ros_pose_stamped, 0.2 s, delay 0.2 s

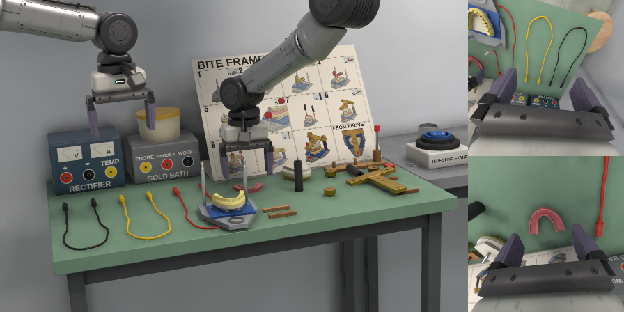R 126 -89 893, 0 0 -100, 14 99 0, 85. L -7 190 1054, 0 0 -100, 0 100 0, 94. Base. Camera -1326 369 1337, 93 -27 -26, -30 -95 -6
right_pose: {position: {x: 0.1257, y: -0.0895, z: 0.8926}, orientation: {x: -0.071, y: -0.997, z: 0.002, w: 0.001}}
right_gripper: {position: 0.0852}
left_pose: {position: {x: -0.0070, y: 0.1902, z: 1.0535}, orientation: {x: 0.000, y: -1.000, z: 0.000, w: 0.000}}
left_gripper: {position: 0.0940}
base: {forward: 0.0000, left: 0.0000, turn_left: 0.000}

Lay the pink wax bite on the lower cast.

right_pose: {position: {x: 0.1266, y: -0.0892, z: 0.8703}, orientation: {x: -0.075, y: -0.997, z: 0.000, w: -0.002}}
base: {forward: 0.0000, left: -0.0002, turn_left: 0.000}
